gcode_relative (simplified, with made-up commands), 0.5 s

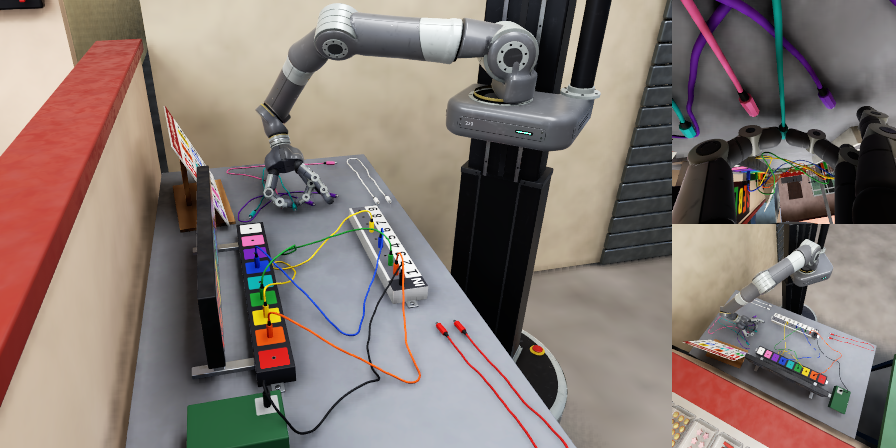R 246 -491 825, 37 50 -79, -66 74 16, 4, tips 0 -15 159, 30 102 173, 0 12 161, -30 95 176. Base. Camera 1370 367 1535, -74 -47 -48, -53 85 -1

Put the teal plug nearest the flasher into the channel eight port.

G91 G1 X-0.6 Y10.9 Z99.4 A-5.0 B3.9 C0.1 S0.0
M100 (index) 0.0 -1.6 0.9
M100 (ring) 0.0 -0.1 1.1
